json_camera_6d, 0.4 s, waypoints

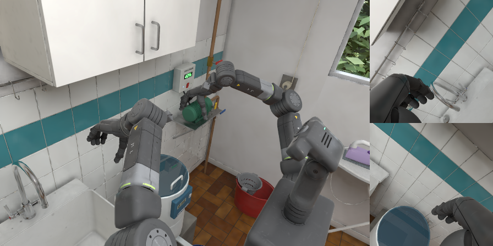R 34 -45 1068, -9 85 52, -81 -37 45, 96, tips 15 -12 123, 21 106 124, 4 106 125, -13 107 122, -28 104 102. L -225 79 768, -39 80 46, 68 58 -45, 69, tips 15 -5 124, 21 -89 126, 4 -90 125, -12 -89 122, -27 -93 108. Camera 1905, 10 -85 -52
{"right": {"position": [0.034, -0.045, 1.068], "rotation": [-0.579, 0.380, -0.721, -0.810, -0.371, 0.455], "gripper": 0.096, "thumb": [0.015, -0.012, 0.123], "index": [0.021, 0.106, 0.124], "middle": [0.004, 0.106, 0.125], "ring": [-0.013, 0.107, 0.122], "little": [-0.028, 0.104, 0.102]}, "left": {"position": [-0.225, 0.079, 0.768], "rotation": [0.627, -0.134, 0.767, 0.676, 0.583, -0.451], "gripper": 0.069, "thumb": [0.015, -0.005, 0.124], "index": [0.021, -0.089, 0.126], "middle": [0.004, -0.090, 0.125], "ring": [-0.012, -0.089, 0.122], "little": [-0.027, -0.093, 0.108]}}

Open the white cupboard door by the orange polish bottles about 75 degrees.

{"right": {"position": [0.035, -0.045, 1.068], "rotation": [-0.579, 0.380, -0.721, -0.810, -0.371, 0.455], "gripper": 0.096, "thumb": [0.015, -0.012, 0.123], "index": [0.021, 0.106, 0.124], "middle": [0.004, 0.106, 0.125], "ring": [-0.013, 0.107, 0.122], "little": [-0.028, 0.104, 0.102]}, "left": {"position": [-0.222, 0.006, 0.803], "rotation": [0.570, 0.200, 0.797, 0.399, 0.780, -0.481], "gripper": 0.060, "thumb": [0.015, -0.009, 0.125], "index": [0.021, -0.085, 0.126], "middle": [0.004, -0.086, 0.125], "ring": [-0.012, -0.086, 0.122], "little": [-0.027, -0.085, 0.110]}}
